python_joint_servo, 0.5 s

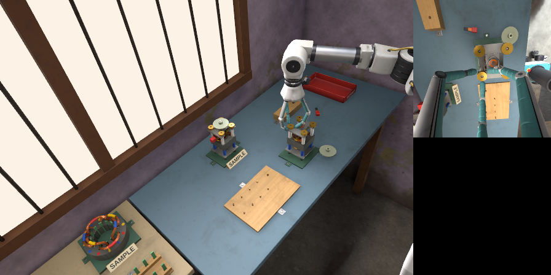R joints 101 52 -92 81 -86 95 64, 597 -291 171, 0 0 -100, -81 58 0, 32, tips 0 -22 199, 20 10 199, -19 13 199. Torso joints 314. Base. Camera 95 497 1004, 59 -43 -68, -69 -71 -15
arm.servo_j([1.765, 0.908, -1.604, 1.406, -1.508, 1.655, 1.120])
arm.gripper.move(0.032)
arm.move_thumb(0.000, -0.022, 0.199)
arm.move_index(0.020, 0.010, 0.199)
arm.move_middle(-0.019, 0.013, 0.199)
torso.move(0.314)
base.move(0.000, 0.000, 0.000)

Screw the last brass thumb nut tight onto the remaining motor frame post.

arm.servo_j([1.764, 0.909, -1.604, 1.409, -1.508, 1.654, 1.117])
arm.gripper.move(0.026)
arm.move_thumb(0.000, -0.018, 0.199)
arm.move_index(0.016, 0.009, 0.199)
arm.move_middle(-0.016, 0.009, 0.200)
